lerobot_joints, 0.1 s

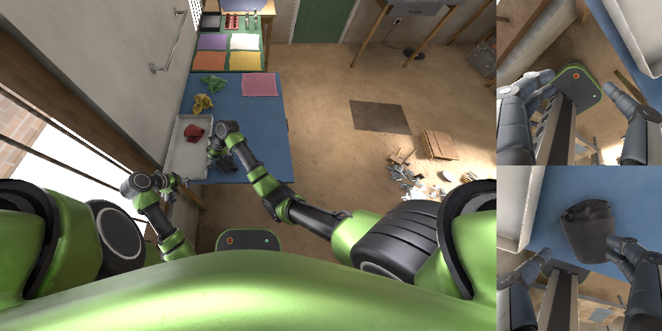R joints -35 25 81 38 -99 103, 486 138 833, 2 -3 -100, 50 -86 4, 74, tips 0 -46 146, 12 45 147, -12 44 147. L joints 36 -19 132 41 -102 112, 330 313 842, 0 0 -100, 71 -71 0, 65, tips 0 42 146, 12 -41 147, -12 -41 147. Torso joints 589. Base. Head 0 63. Camera 96 1 1575, 45 0 -89, 0 -100 0
{"right_j1.pos": -35.0, "right_j2.pos": 24.6, "right_j3.pos": 80.7, "right_j4.pos": 38.0, "right_j5.pos": -99.0, "right_j6.pos": 103.0, "right_grip.pos": 58, "right_thumb_x.pos": 0.0, "right_thumb_y.pos": -46.1, "right_thumb_z.pos": 145.7, "right_index_x.pos": 11.5, "right_index_y.pos": 44.6, "right_index_z.pos": 147.1, "right_middle_x.pos": -11.5, "right_middle_y.pos": 44.5, "right_middle_z.pos": 147.0, "left_j1.pos": 35.6, "left_j2.pos": -19.0, "left_j3.pos": 132.3, "left_j4.pos": 40.6, "left_j5.pos": -101.9, "left_j6.pos": 112.4, "left_grip.pos": 52, "left_thumb_x.pos": 0.0, "left_thumb_y.pos": 41.5, "left_thumb_z.pos": 145.8, "left_index_x.pos": 11.5, "left_index_y.pos": -40.8, "left_index_z.pos": 146.5, "left_middle_x.pos": -11.5, "left_middle_y.pos": -40.7, "left_middle_z.pos": 146.9, "t1.pos": 589.4, "forward.pos": 0.0, "left.pos": 0.0, "turn_left.pos": 0.0, "pan.pos": 0.0, "tilt.pos": 63.1}

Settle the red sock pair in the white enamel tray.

{"right_j1.pos": -32.6, "right_j2.pos": 24.7, "right_j3.pos": 82.2, "right_j4.pos": 43.5, "right_j5.pos": -100.6, "right_j6.pos": 103.1, "right_grip.pos": 63, "right_thumb_x.pos": 0.0, "right_thumb_y.pos": -47.9, "right_thumb_z.pos": 145.6, "right_index_x.pos": 11.5, "right_index_y.pos": 48.1, "right_index_z.pos": 147.1, "right_middle_x.pos": -11.5, "right_middle_y.pos": 47.9, "right_middle_z.pos": 147.0, "left_j1.pos": 35.6, "left_j2.pos": -19.0, "left_j3.pos": 132.3, "left_j4.pos": 40.6, "left_j5.pos": -101.9, "left_j6.pos": 112.4, "left_grip.pos": 52, "left_thumb_x.pos": 0.0, "left_thumb_y.pos": 41.8, "left_thumb_z.pos": 145.9, "left_index_x.pos": 11.5, "left_index_y.pos": -41.2, "left_index_z.pos": 146.5, "left_middle_x.pos": -11.5, "left_middle_y.pos": -40.2, "left_middle_z.pos": 146.9, "t1.pos": 589.5, "forward.pos": -0.1, "left.pos": 0.0, "turn_left.pos": 0.0, "pan.pos": 0.1, "tilt.pos": 63.0}
